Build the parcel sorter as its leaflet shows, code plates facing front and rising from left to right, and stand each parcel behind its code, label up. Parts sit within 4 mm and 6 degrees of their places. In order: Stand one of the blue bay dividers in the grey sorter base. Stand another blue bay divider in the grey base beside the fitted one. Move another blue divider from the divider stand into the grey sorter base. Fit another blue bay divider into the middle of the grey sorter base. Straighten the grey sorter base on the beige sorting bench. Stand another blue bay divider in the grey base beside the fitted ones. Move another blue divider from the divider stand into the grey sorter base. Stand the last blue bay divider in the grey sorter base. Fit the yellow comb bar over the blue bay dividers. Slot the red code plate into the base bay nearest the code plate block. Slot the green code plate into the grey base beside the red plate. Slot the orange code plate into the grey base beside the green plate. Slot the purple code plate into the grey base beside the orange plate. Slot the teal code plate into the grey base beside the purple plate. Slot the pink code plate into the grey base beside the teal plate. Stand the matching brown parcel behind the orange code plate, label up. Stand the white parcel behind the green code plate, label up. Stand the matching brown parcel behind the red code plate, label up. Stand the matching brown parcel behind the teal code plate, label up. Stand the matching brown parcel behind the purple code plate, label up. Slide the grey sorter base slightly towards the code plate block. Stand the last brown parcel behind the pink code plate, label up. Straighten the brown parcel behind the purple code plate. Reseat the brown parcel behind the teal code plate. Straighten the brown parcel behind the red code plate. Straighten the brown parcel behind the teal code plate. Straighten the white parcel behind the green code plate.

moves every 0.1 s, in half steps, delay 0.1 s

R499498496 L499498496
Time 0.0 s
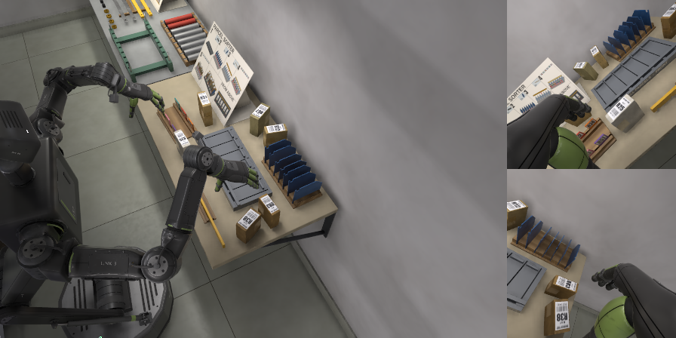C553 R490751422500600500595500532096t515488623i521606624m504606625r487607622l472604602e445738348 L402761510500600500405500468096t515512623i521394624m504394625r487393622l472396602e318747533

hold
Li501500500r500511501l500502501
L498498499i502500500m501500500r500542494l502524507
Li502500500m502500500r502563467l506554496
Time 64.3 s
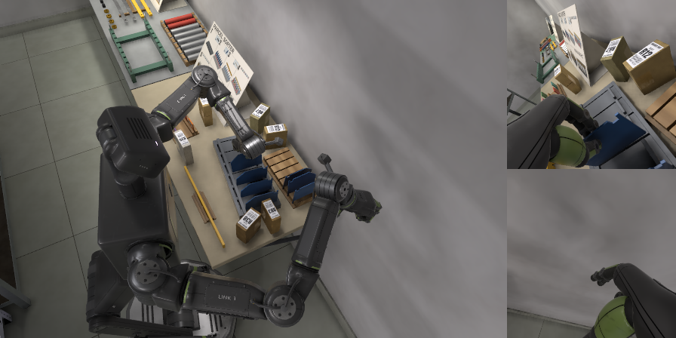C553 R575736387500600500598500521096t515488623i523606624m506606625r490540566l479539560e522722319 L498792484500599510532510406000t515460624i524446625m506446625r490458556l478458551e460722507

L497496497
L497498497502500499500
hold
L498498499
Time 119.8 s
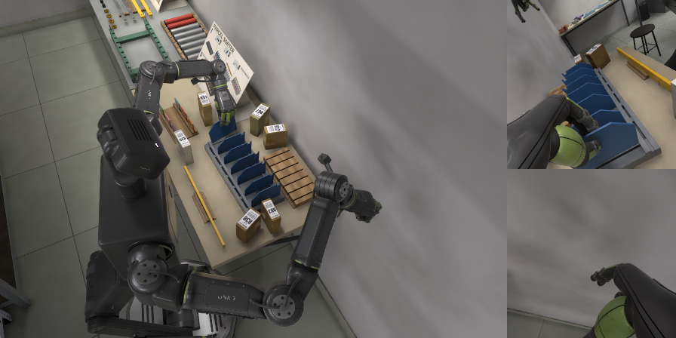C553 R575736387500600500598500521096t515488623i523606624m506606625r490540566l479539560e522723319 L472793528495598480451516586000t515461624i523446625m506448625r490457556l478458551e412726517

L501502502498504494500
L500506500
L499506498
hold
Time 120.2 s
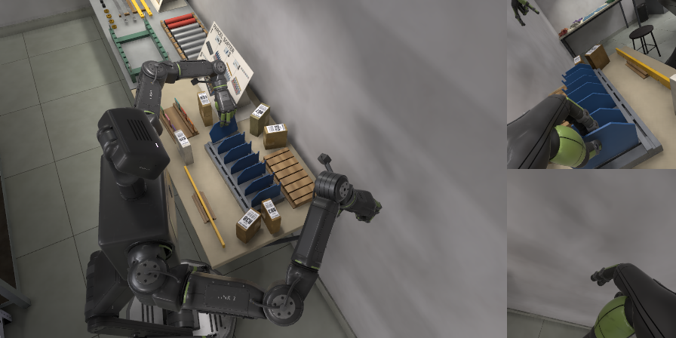C553 R575736387500600499598500521096t515488623i523606624m506606625r490540566l479539560e522723319 L473795529497598479453517586000t515461624i523446625m506448625r490457556l478458551e414726518

hold
hold
L497500497
L497504497
L499508496
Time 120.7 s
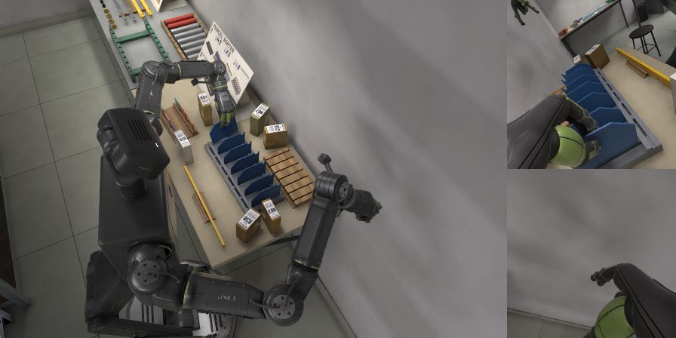C553 R575736387500600500598500521096t515488623i523606624m506606625r490540566l479539560e522723319 L473796529497598479453517586000t515461624i523446625m506448625r490457556l478458551e414726518

L499510496500502500500
L497512490504504501500
L500510485507504504500
L505514490503504510500
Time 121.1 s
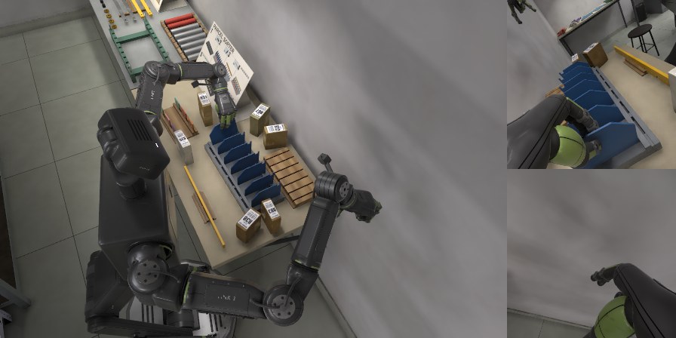C553 R575736387500600499598500521096t515488623i523606624m506606625r490540566l479539560e522723319 L473799528496598481454515588000t515461624i523446625m506448625r490457556l478458551e414726518

L511518495498504515500
L515522502495502518500e568518498
L516520506493502517500e570528496
L509514502495500510500e545524497
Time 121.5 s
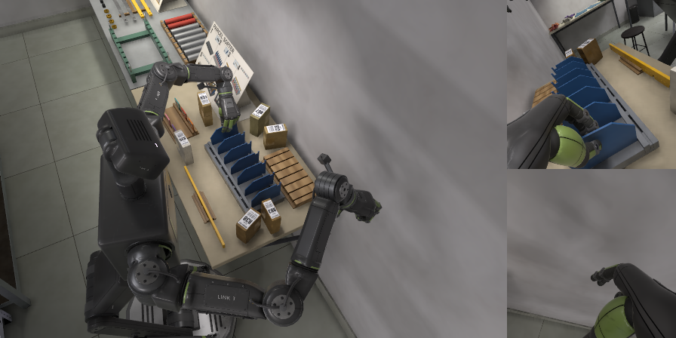C553 R575736387500600500598500521096t515488623i523606624m506606625r490540566l479539560e522723319 L475803528484596479455512588000t515461624i523446625m506448625r490457556l478458551e427729517

L501502498499500502500
hold
hold
Lt500494498i500503499m500503499
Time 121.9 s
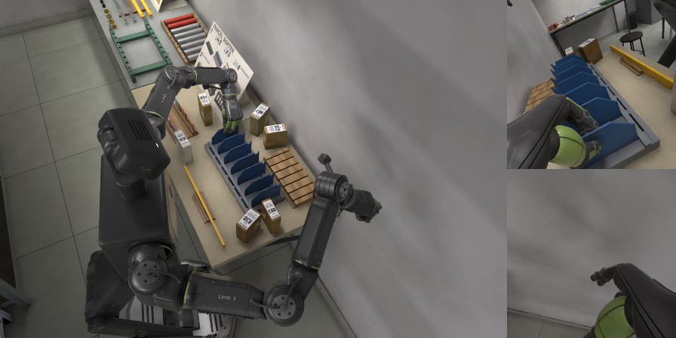C553 R575736387500600500598500521096t515488623i523606624m506606625r490540566l479539560e522723319 L476804528482596477455512588000t515461624i523446625m506448625r490457556l478458551e428730517

L499496498t500498500i500501500m500501500
Lt500501500i500499500m500499500
L497494497t500503500i500497500m500497500
L498490499t500505500i500495500m500495500
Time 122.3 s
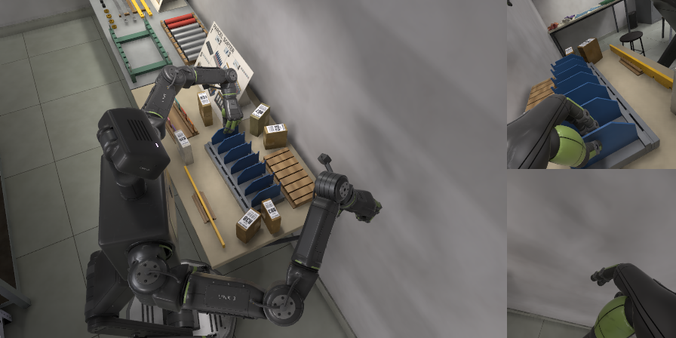C553 R575736387500600500598500521096t515488623i523606624m506606625r490540566l479539560e522723319 L476804528482596477455512588002t515463624i524445626m507446625r490457556l478458551e428730517

L499484498t500508500i500492500m500491500r500500503l501502502
L499470498t500505500i500494500m500493500r500501504l501503503
L497458497t500502500i500497500r500502507l500502505
L497448497r500501504
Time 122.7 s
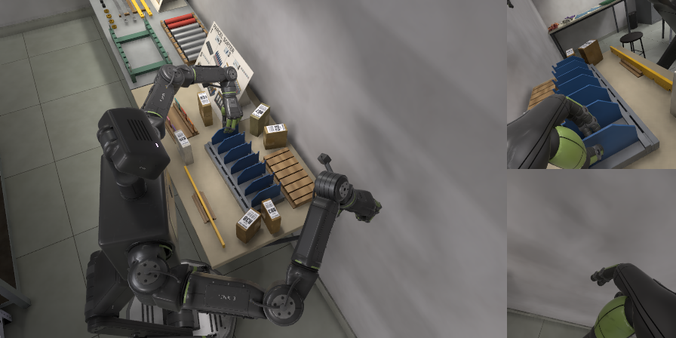C553 R575736387500600499598500521096t515488623i523606624m506606625r490540566l479539560e522723319 L476799528482596477455512588016t515469624i524438626m507438625r490459560l479461554e426728518

L498444499r500500504l500500503
L498450499r500500502
L498464499r500500502l501500502
L499480498r500500502
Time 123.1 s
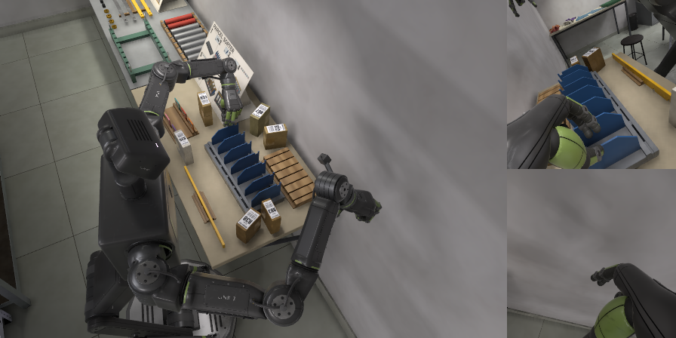C553 R575736387500600500598500521096t515488623i523606624m506606625r490540566l479539560e522723319 L475789528482596477455512588016t515469624i524438626m507438625r490459564l478461558e422726518

Ll501500502
L497496497r500501501
Lr500501501l500500501
B500500501
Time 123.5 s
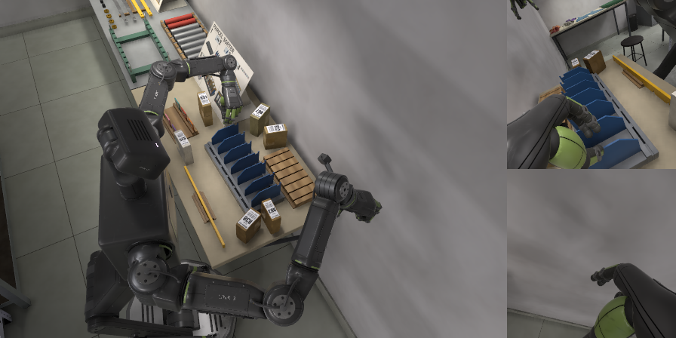C553 R575736387500600499598500521096t515488623i523606624m506606625r490540566l479539560e522723319 L475788528482596477455512588016t515469624i524438626m507438625r490459566l479461559e422726518

B497501507
B492502520
B486503535
B481504548
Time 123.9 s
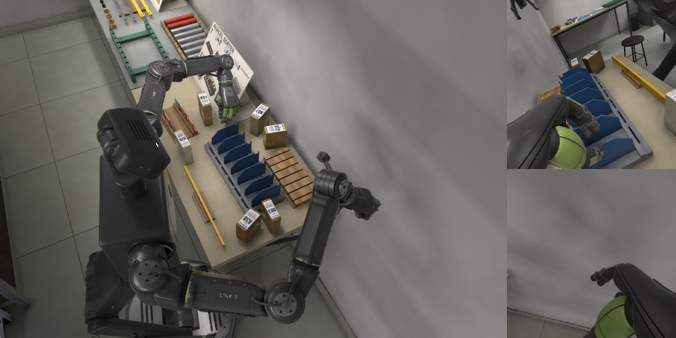C553 R572737396500600500596500527096t515488623i523606624m506606625r490540566l479539560e522723325 L464788531482596476450512586016t515469624i524438626m507438625r490460566l479461560e410726518

B477505557
B475506565
B473506570
B472506571
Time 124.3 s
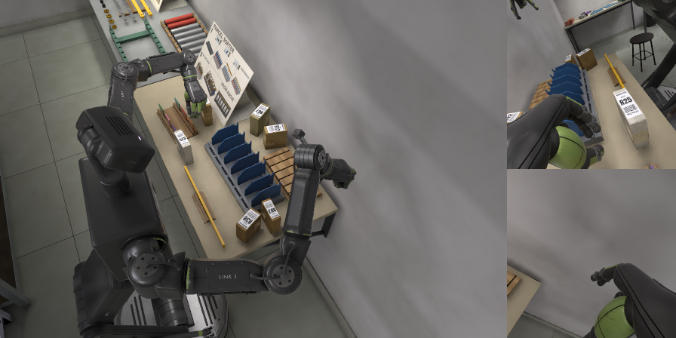C553 R557736421500600500590500543096t515488623i523606624m506606625r490540566l479539560e520723345 L428788536487596474436512576016t515469624i524438626m507438625r490460566l479461560e373726512

B473506569
B474505565
B477505558
B481504548
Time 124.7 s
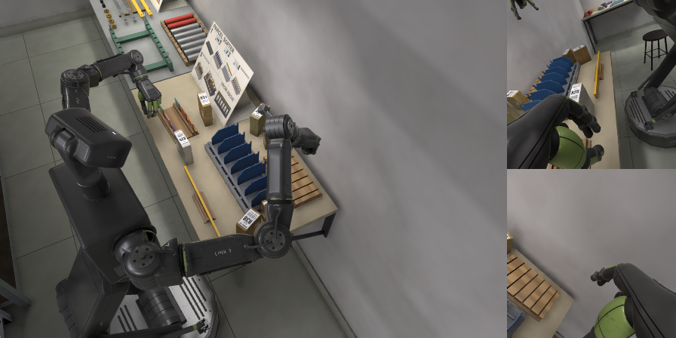C553 R531736449500600500578500562096t515488623i523606624m506606625r490540566l479539560e514723365 L380788532494596472421513560016t515469624i524438626m507438625r490460566l479461560e336726499

B487503535
B492502521
B497501508
L504498499
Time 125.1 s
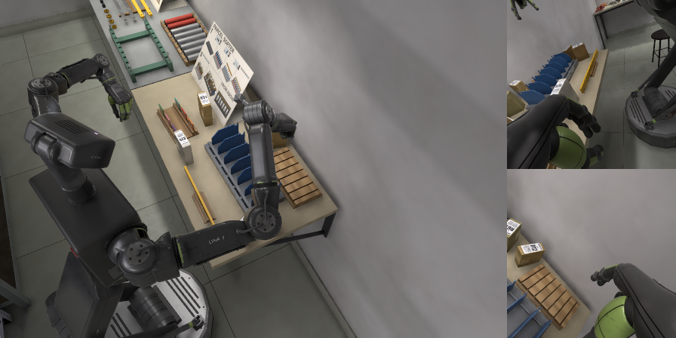C553 R522736457501600500574500568096t515488623i523606624m506606625r490540566l479539560e511723372 L365788529496596471416512553016t515469624i524438626m507438625r490460566l479461560e324726493

hold
hold
hold
hold
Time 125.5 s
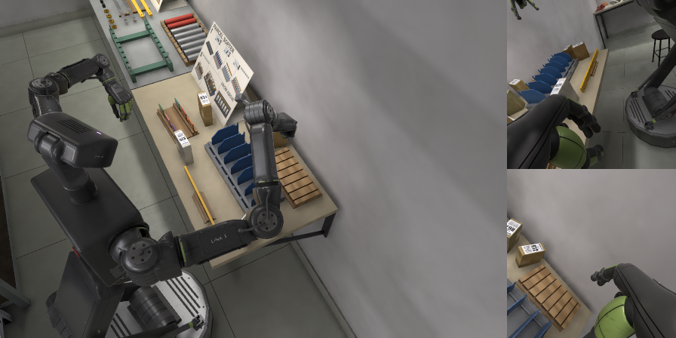C553 R522736457500600500574500568096t515488623i523606624m506606625r490540566l479539560e511723372 L366788529495596471417512554016t515469624i524438626m507438625r490460566l479461560e324726493

hold
hold
hold
hold
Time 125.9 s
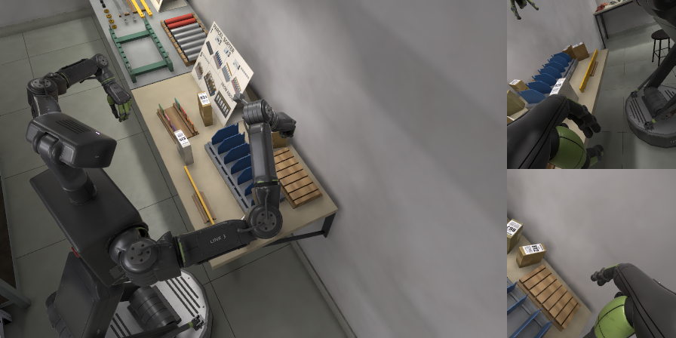C553 R522736457500600500574500568096t515488623i523606624m506606625r490540566l479539560e511723372 L366788529496596471417512554016t515469624i524438626m507438625r490460566l479461560e324726493

R486514489500502500500t500506501i500491501m500493500 L516496485502494499500t500505500i500495500m500495500
R473532481t500512501i500485501m500488500 L537496470504486499500
R460552470500504500500t500512501i501486501m500488500 L557494454506478498500
R450564465502508499500t500513500i501489500m500488500 L571490443508472498500
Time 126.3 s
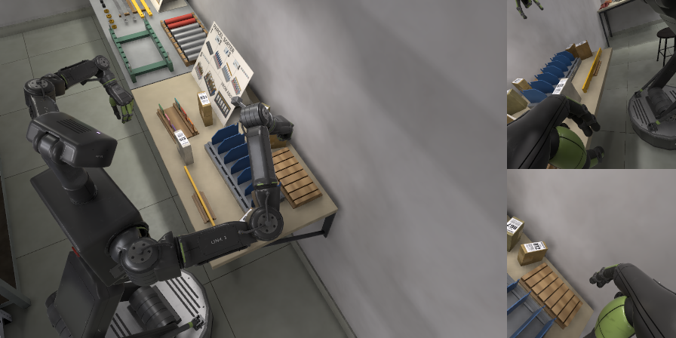C553 R517743454501600500575500566080t515499624i523592626m506595625r490540566l479539560e512728368 L373788524498596473412511546025t515473624i524433626m507433625r490460566l479461560e319726489

R445572464501508498500t500512500i500489500m500488500 L582490438510470499500
R441578463499506498500t500513500i500490500m500488500 L589490436510468499500
R438580462498508501500t500512500i500489500m500488500 L591490433510466499500
R438580462500508500500t500511500i500488500m500488500e499536482 L591490433510464499500
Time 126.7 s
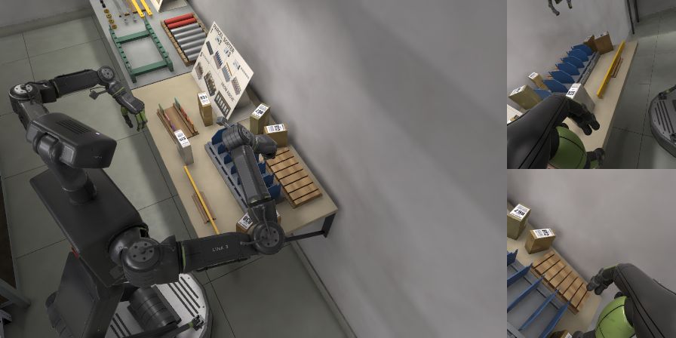C553 R504760446502600500579498561051t515513624i524579626m506581625r490540566l479539560e513738363 L392786510503598480403508524026t515473624i524433626m507433625r490460566l479461560e311726484

R438580462500508500500t500510500i500489500m500488500e501516483 L591492433510466499500
R438580462500508500500t500509500i500494500m500495500e501508489 L590494431510466499500
R443574465500508500500t500503500i500497500m500495500e499506498 L585500435510468499500
R446568466500508500500t500503500e497508505 L578506441509470502500
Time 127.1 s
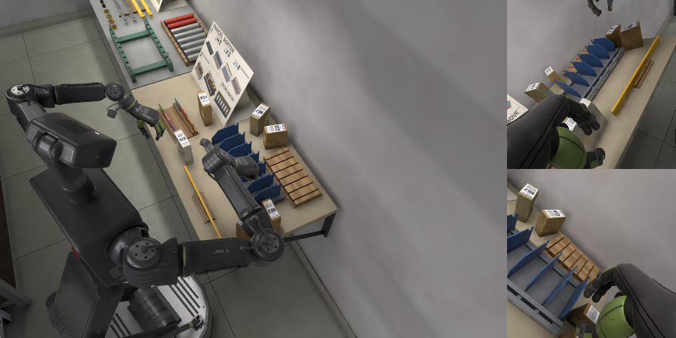C553 R491778439503600501582497556030t515524624i524568626m506570625r490540566l479539560e513741360 L411786497506599488400506499026t515473624i524433626m507433625r490460566l479461560e314725486

R449564469500506500500t500503499i500497499m500497499r500500499e495506512 L571516445507470502500
R449566469500506500500t501513497i499493498m500494498r500500497l500501498e495498518 L566530449509470502500
R448566467499506498500t500504499i500498499m500498499r500500499l501500500e495492526 L561542452509472502500
R446570466499508498500t501509498i499496499m500495499r500500498l501500498e491494538 L561554452509470502500
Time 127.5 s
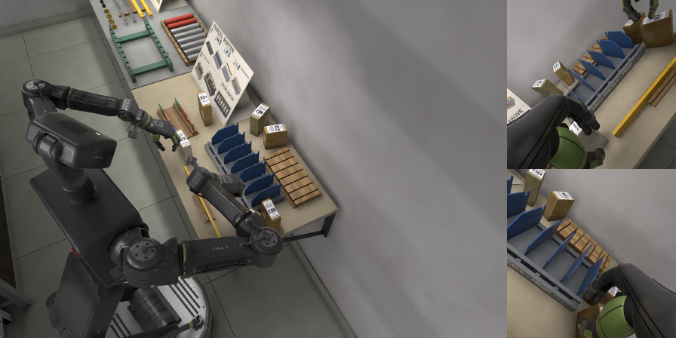C553 R480793432504600501585496552017t516532623i523563624m506565624r490540565l479539558e512741364 L426793486505600495402504478026t515473624i524433626m507433625r490460566l479461560e327727495

R443574465500508500500t499494502i500504501m500503501r500500502l500500501e485500546 L560566455509468502500
R448570467500506500500l500500501e481502549 L555564461509468502500
R456562471500506500500e479504548 L547558467507474502500
R473548481e482502537 L529548479504484501500
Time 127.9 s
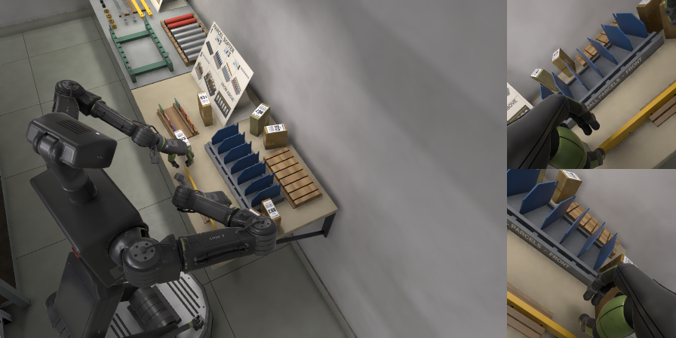C553 R468809425504600501588496548025t515527624i523567625m506567625r490540566l479539559e508741375 L438808478503600502410503458026t515473624i524433626m507433625r490460566l479461560e349738501

R489534491500502500500e489496524 L511536488
R496518495e495496512 L500518494502498499500
Re499494504
hold
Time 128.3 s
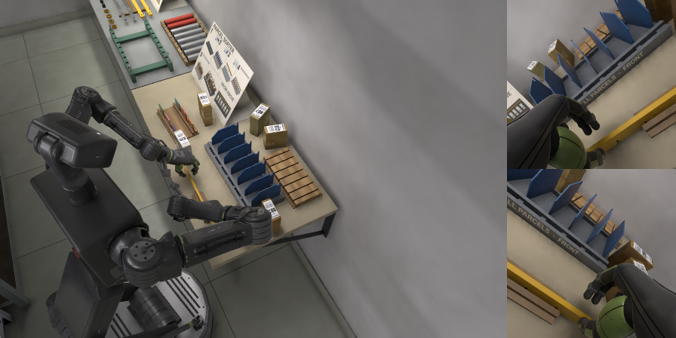C553 R467814424504600501588496547026t515526625i523567625m506568625r490540566l479539560e506741378 L439813477503600503411504455026t515473624i524433626m507433625r490460566l479461560e353742501

hold
hold
hold
L500498500
R499496496
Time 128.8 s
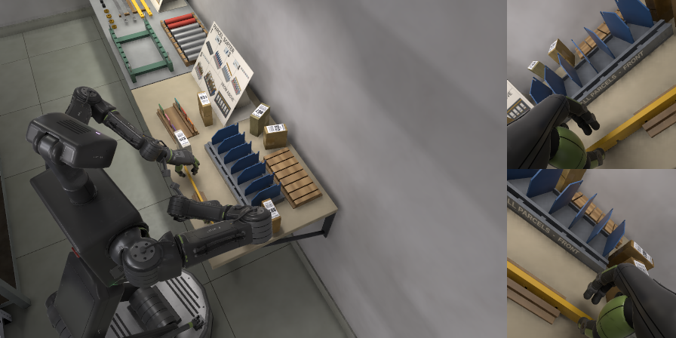C553 R467814424504600501588496547026t515526625i523567625m506568625r490540566l479539560e506740378 L439813477503600503411504455026t515473624i524433626m507433625r490460566l479461560e353742501

L499498498
hold
hold
R496512501502500499500 L497512503498498499500
R493526504504498499500 L495526506
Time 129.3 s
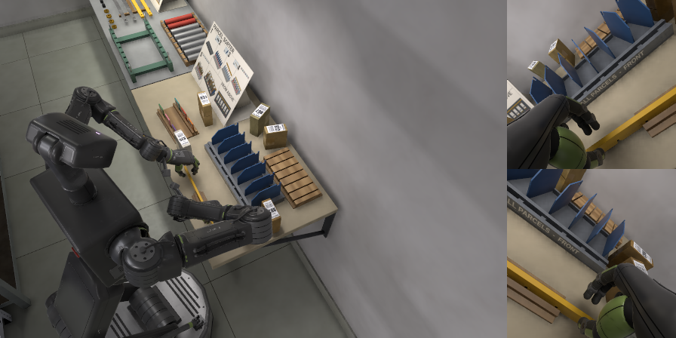C553 R467815424504600502588496547026t515526625i523567625m506568625r490540566l479539560e506741379 L439814477503600502411504454026t515473624i524433626m507433625r490460566l479461560e352742500

R495532504 L497534505
R499532502 L500534500
R499532498 L499530498
R499524496 L499524498
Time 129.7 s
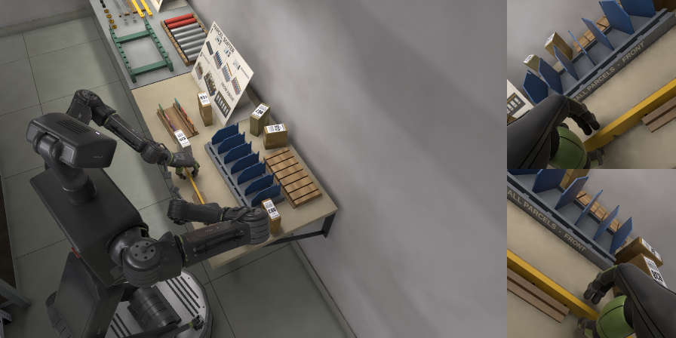C553 R466822425504600503588495548026t515526625i523567625m506568625r490540566l479539560e504746380 L439822479503600502411504454026t515473624i524433626m507433625r490460566l479461560e353746499

R499512496 L501512496
hold
L499498498500498500500
R499498498
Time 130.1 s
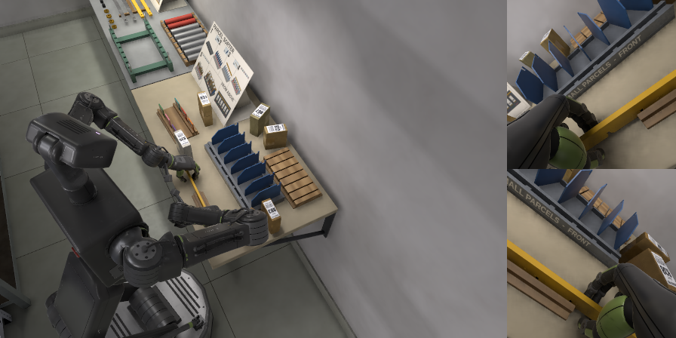C553 R466824425504600503588495548026t515526625i523567625m506568625r490540566l479539560e504747380 L439824478504600502412504454026t515473624i524433626m507433625r490460566l479461560e353747499

hold
Rt500507500i500496500m500496500 Lt500495500i500506500m500505500
hold
Rt500506500i500496500m500496500 Lt500495500i500506500m500506500
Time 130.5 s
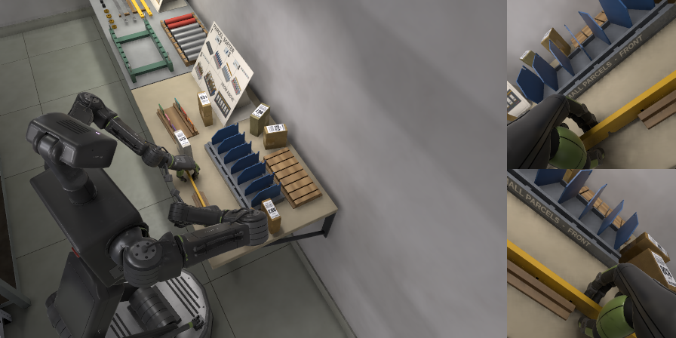C553 R466824425504600503588495548017t515532625i523564625m506564625r490540566l479539560e504747380 L439824479503600502412504453017t515469624i524438626m507437626r490460566l479461560e353747499

Rt500505500i500496500m500496500 Lt500496500i500506500m500506500
Rt500505500i500496500m500496500 Lt500496500i500506500m500506500
Rt500505500i500495500m500496500 Lt500496500i500506500m500506500
Rt500505500i500495500m500496500 Lt500496500i500507500m500506500
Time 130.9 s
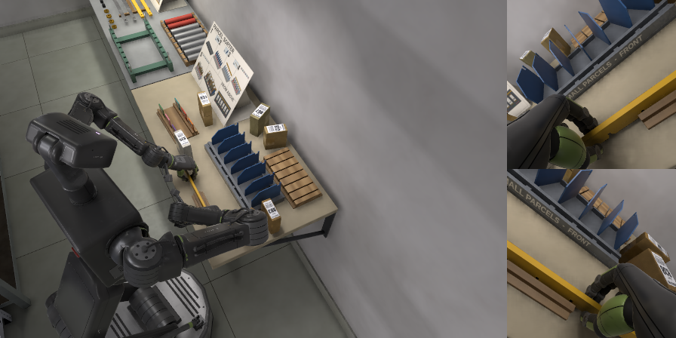C553 R466824425504600503588495548007t515537625i523559626m506560625r490540566l479539560e504747380 L439824479504600502412504453007t515466625i524444626m507444626r490460566l479461560e353747499

Rt500502500i500495500m500496500 Lt500501500i500502500m500506500
Rt500502499i500499500m501500500 Lt501490497i498506497m499504497r500500499
Rt502520492i498492496m500493496r500500498l500500499 Lt503472488i496513493m498511493r500500497l500499498
Rt505536482i497484493m499485492r500500497l500500497 Lt506458476i495520489m498517488l501500497
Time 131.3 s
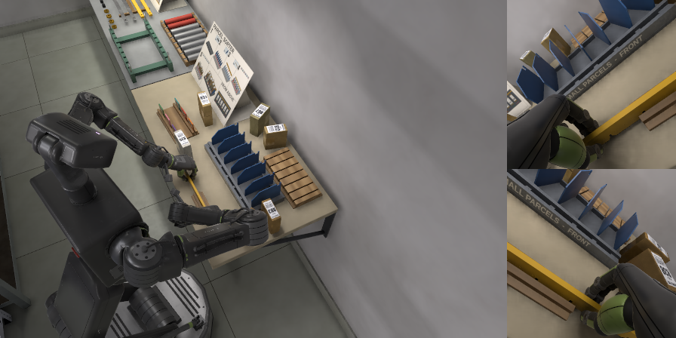C553 R466824425504600503588495548004t515539624i523558625m507558625r490540565l479539559e504747380 L439824478503600502412504453003t515464624i523446625m506446625r490460564l478461559e353747499

Rt507544472i496477489m498479488l501500497 Lt507456473i495522488m498520487r500500497l501499497
R501494498t507542473i496477489r500500497 L499492498t507458474i495523488r500500497l501499497
R499476498m498479488r500500497l501501498 L499474498t506459475r500500497
R502452499t507541474i497476488l500500498 L502452499r500500497l500500498
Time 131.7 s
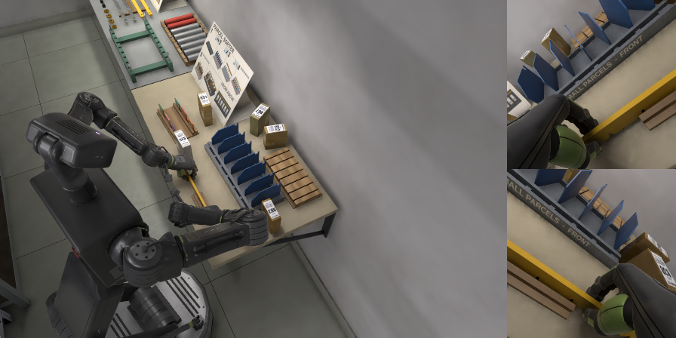C553 R466821425504600503588495548002t515541624i522558625m507558625r490540562l479540556e504746380 L439820479504600502412504453002t515463623i524445625m507446625r490460561l479460555e353746499

R509434510r500500497l500500498 L511434509r500499497l500500498
R520422519l500500498 L520424517
R531418526r500500497l500501498 L529418527r500499498l500499498e509456510
R537416533 L535416533500498500500e517454509
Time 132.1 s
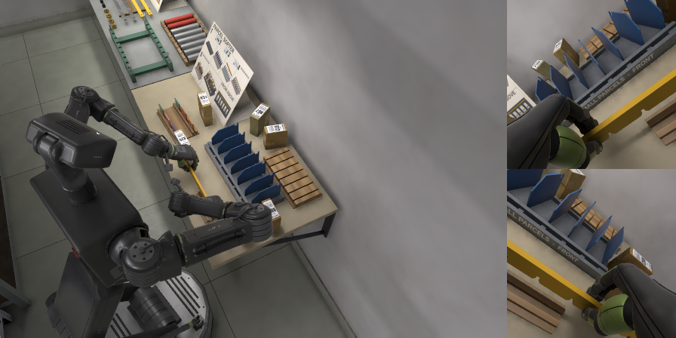C553 R471804430504600503588495548002t515541624i522558625m507558625r491540559l479540553e508734378 L444804483504600502412504453002t515463623i524445625m507446625r490459558l478459553e352738501

R540416536500498500500 L538416537e517452509
R543420539r499501498l500501498 L539422538r500499498l500499498
R552436549 L548436548502500501500
R561456557 L557456558502498501500
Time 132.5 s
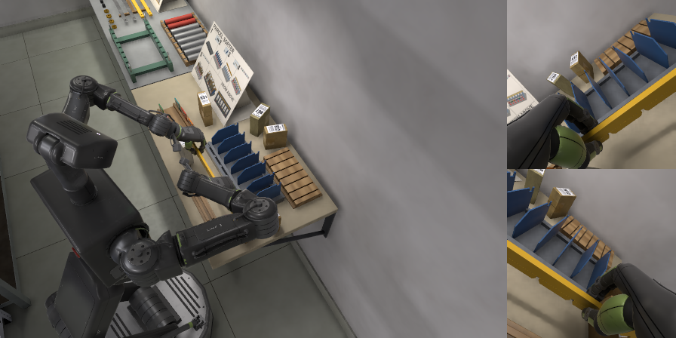C553 R480790439505600502587495549002t515541624i522558625m507558625r490541557l478541551e510722375 L452790492503600502412504452002t515463623i524445625m507446625r490458556l478458551e357729503

R569478563501498502500r500502499 L565478562
R572492566 L568492565
R575498567 L568498567
R572500566 L566500568502498499500e565498495
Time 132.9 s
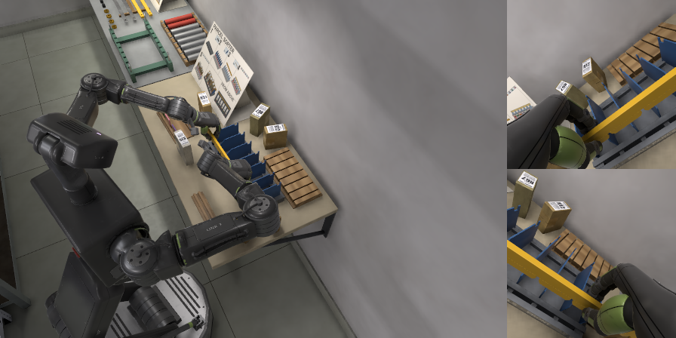C553 R497787456503600502587496550002t515541624i522558625m507558625r490543556l478541551e509720375 L469787508503600501413503452002t515463623i524445625m507446625r490458556l478458551e369729503

R572506566501498498500 L566506566e570500491
R572512566 L566510566502498501500
R569518563 L563518563
R565522558 L560524559
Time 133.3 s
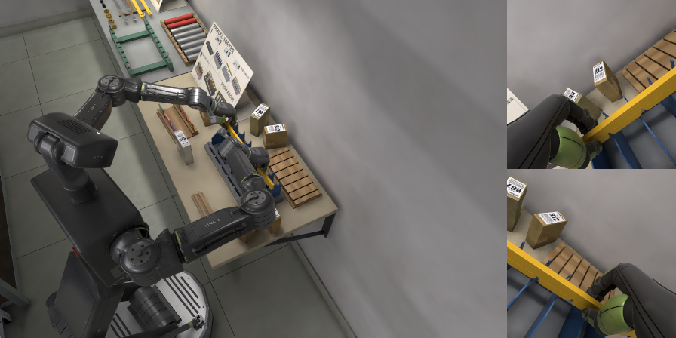C553 R513790471504600502586496551002t515541624i522558625m507558625r490543556l478541551e506723382 L484790523502600501413503451002t516463623i524445625m507446625r490458556l478458551e385730500

R546526541 L540528542
R525526522 L520526523
R510518505 L506516507
hold
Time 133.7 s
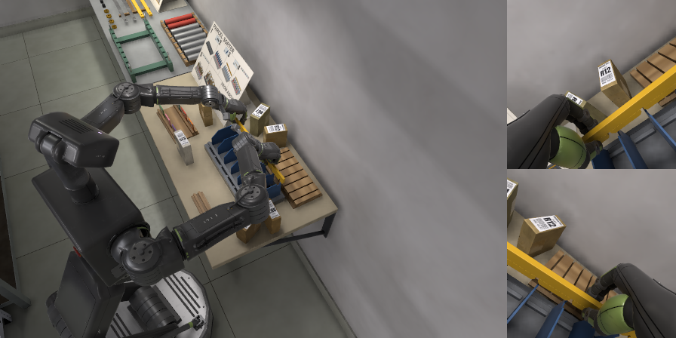C553 R518795477504600502586496551002t515541624i522558625m507558625r490543556l478541551e503727387 L489794528503600501413503450002t516463623i524445625m507446625r490458556l478458551e393733497

Rt507541475m498478487l500501500
hold
R501502496 L498500499
R497506490 L501504498
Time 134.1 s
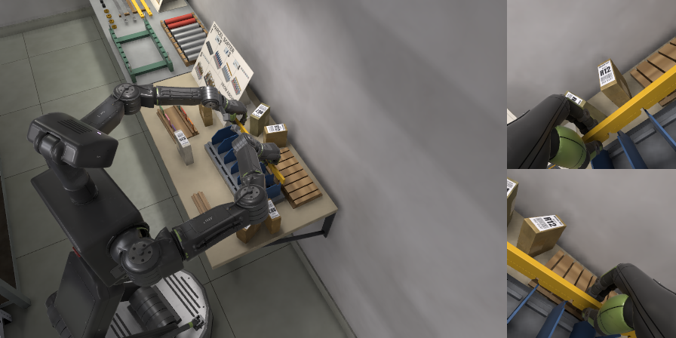C553 R517795476504600502586495551002t514541624i522558625m506558625r490543556l478542551e503727387 L489794528503600502413503450002t516463623i524445625m507446625r490458556l478458551e393734497

R493512483500500500500 L503508495
R495516485 L503512495
R500518492 L499512498
R501518496 L498514499
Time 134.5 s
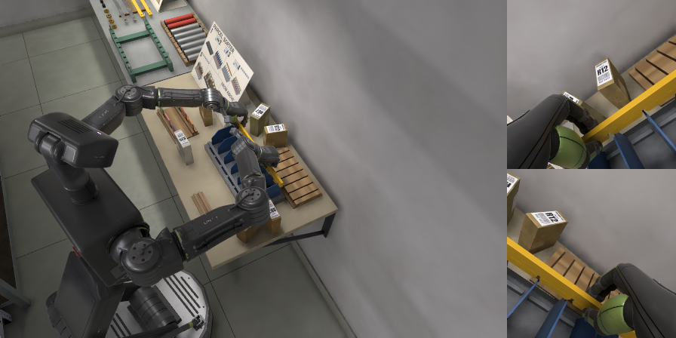C553 R517798475504600502586496551002t515541624i522558625m505558625r490543556l478542551e504729386 L490797527503600502413503451002t515463623i524446625m507446625r490458556l478458551e394735496

R499516496 L496514499
R499514496 L498512499
R501512496 L498510499
R501510496 L498508499
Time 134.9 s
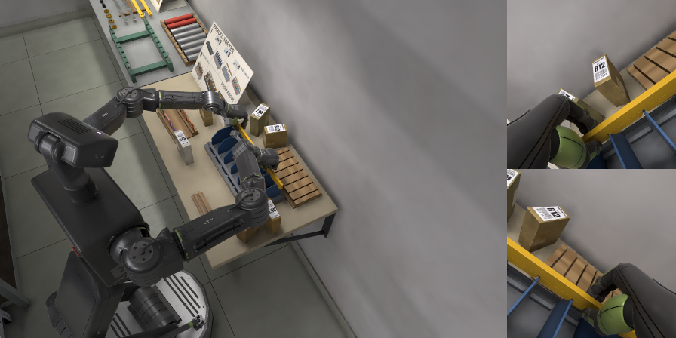C553 R517802475504600502586496551002t515541624i522558625m505558625r490543556l478542551e503731387 L490801527503600502413503451002t515463623i524445625m507446625r490458556l478458551e395737495

R499510496 L498508501
R499510496t506540475i497476488 L498508501
R501508496 L498506499
R501504496 L498502499
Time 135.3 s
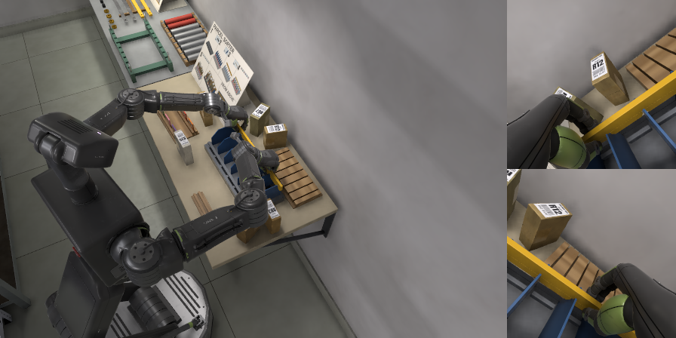C553 R517803475504600502586495551002t515540624i524558625m505558625r490543556l478542551e503732387 L490802527503600502413504451002t515463623i524446625m507446625r490458556l478458551e395738495

Ri495477489
hold
hold
Rt502523490i496489495m500489494 Lt502477491i497512495m498511494
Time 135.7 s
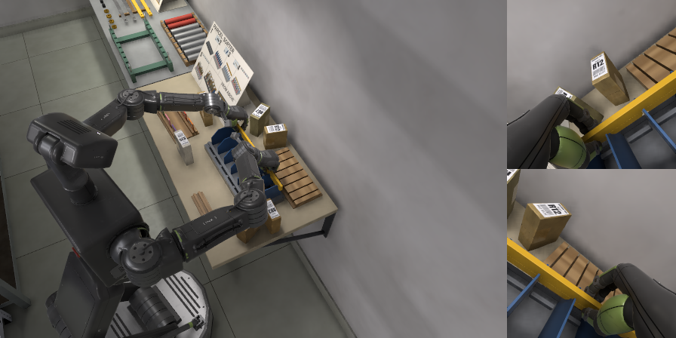C553 R517803475504600503586495551002t516540624i526557625m506557625r490543556l478542551e503732387 L490802528503600502413504451002t515463623i524446625m507446625r490458556l478458551e395738495

R499502496t499500500i499500500m500500501 L498500499t501500500i500501500m500501500
R499500496t499498500i499502500m500502500 Lt500502500i500498500m500498500
Rt499497500i500504500m499504500 L497498497t500503500i500496500m501496500
R497494497t499489500i500510500m499511500r500499502l500499501 L497492497t500509500i500489500m500489500r500501502l500501501
